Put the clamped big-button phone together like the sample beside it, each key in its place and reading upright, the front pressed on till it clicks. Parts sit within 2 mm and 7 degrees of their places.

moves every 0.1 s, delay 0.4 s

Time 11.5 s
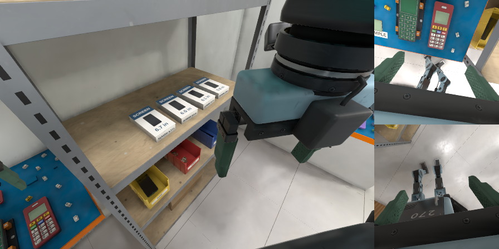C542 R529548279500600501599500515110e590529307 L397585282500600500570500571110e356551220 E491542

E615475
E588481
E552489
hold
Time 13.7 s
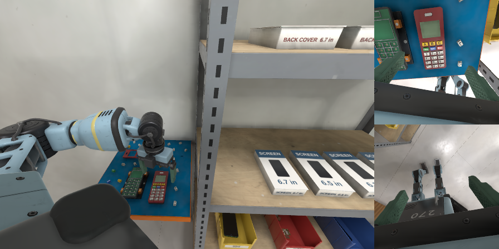C532 R557552240501600500577500437110e618533214 L473621344500600499592500461110e398563328 E539532

hold
L496485512500496500460
L491471525500492500460
L487473537500488500460
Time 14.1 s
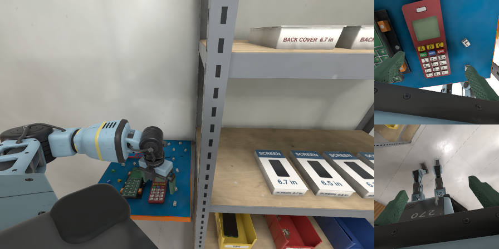C532 R557552240501600500577500437110e618533214 L473627343500600499590500457110e398565328 E539532

L484484544500485500460
L483493548501483500460
R500500500 L483498547501484500465
L486500539500487500500
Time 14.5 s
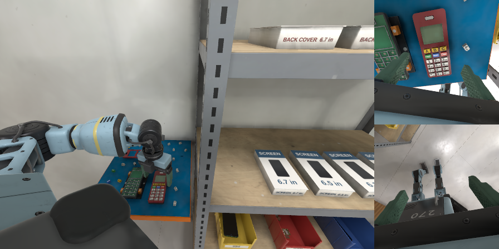C532 R557552240501600500577500437110e618533214 L470620350500600499593500464080e397562328 E539532

L490501528500490500500
L495501515501494500500
hold
L500500500
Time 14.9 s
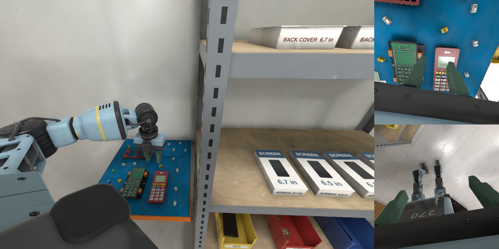C532 R557552240501600500577500437110e618533213 L463617370500600500599500488024e399562329 E539532

L500500500
L500500502
L499500511
L498500521
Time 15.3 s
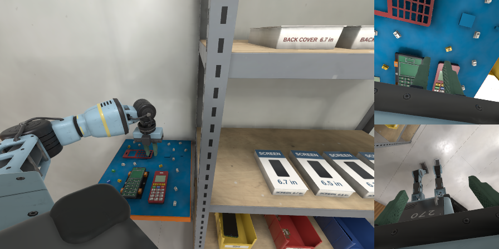C532 R557552240501600500577500437110e618533213 L461617376501600500600499495023e400562329 E539532

L497500532
L496501541
L495505544
L495510543500500501500
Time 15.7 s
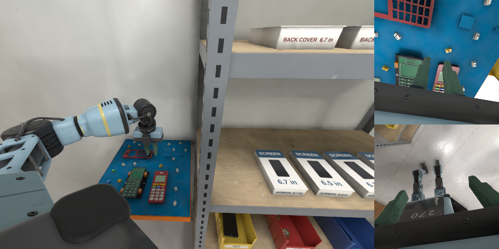C532 R557552240501600500577500437110e618533214 L460617379500600500600500495023e402563331 E539532

L496517535
L497520526
L498513515
hold
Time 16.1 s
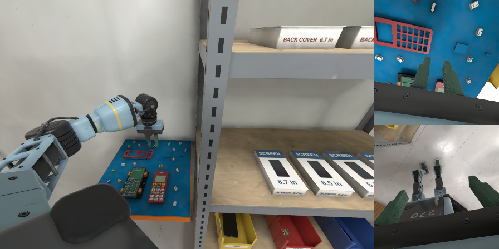C532 R557552240501600500577500437110e618533213 L459618397501600500600499495023e414567336 E539532

hold
hold
L489501501
L478501502
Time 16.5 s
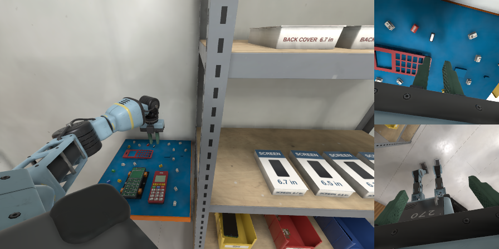C532 R557552240501600500577499437110e618533213 L457624406500600499600500495023e422569338 E539532

L467500502
L459500502
L456500502
L458500502
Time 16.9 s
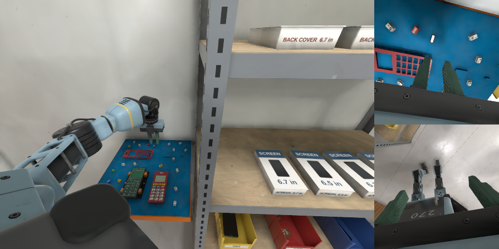C532 R556552240501600500577500437110e618533213 L454624406500600500600500495023e419568338 E539532

L465500501
L474500501
L486500501
L496500500
